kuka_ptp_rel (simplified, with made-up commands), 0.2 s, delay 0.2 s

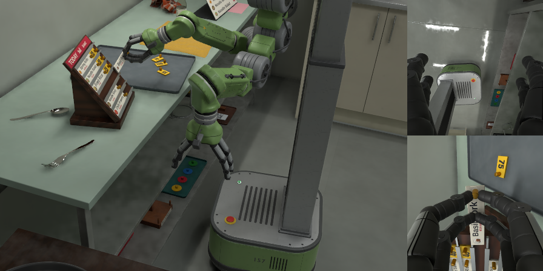R joints -37 -5 26 97 129 79 8, 586 38 126, 84 7 -53, -53 -4 -85, 4, tips 18 -9 146, 18 11 146, -18 5 145, -18 -5 145. L joints 75 -21 81 54 119 149 -140, 186 583 90, 0 0 -100, 100 -8 0, 126, tips 18 74 147, 18 -74 147, -18 -74 147, -18 74 147. Torso joints 648. Base. Camera -12 1671 927, 15 -82 -56, -98 -21 4

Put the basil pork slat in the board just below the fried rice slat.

R: PTP_REL {A1 0.08, A2 0.59, A3 0.41, A4 -0.76, A5 0.09, A6 1.76, A7 -1.23}
R: GRIP(0.0)
